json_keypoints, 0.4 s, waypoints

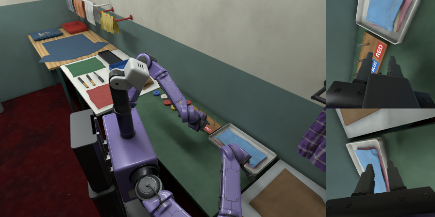R 517 -222 87, 60 16 -78, -77 -15 -62, 29. L 472 56 91, 62 17 -77, -70 -32 -63, 34. Base. Camera -2 -633 887, 25 73 -63, 94 -35 -3
{"right": {"points": [445.1, -241.5, 181.0, 536.2, -218.3, 102.4, 498.3, -225.8, 71.7]}, "left": {"points": [397.7, 36.1, 183.4, 452.6, 47.7, 73.9, 490.9, 65.1, 108.5]}, "base": [0.0, 0.0, 0.000]}

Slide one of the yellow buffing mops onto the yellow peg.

{"right": {"points": [417.5, -250.5, 214.0, 513.0, -230.9, 128.0, 424.0, -242.1, 84.5]}, "left": {"points": [394.6, 126.0, 212.8, 422.8, 119.5, 91.0, 476.6, 154.4, 122.5]}, "base": [0.4, 0.0, 0.000]}
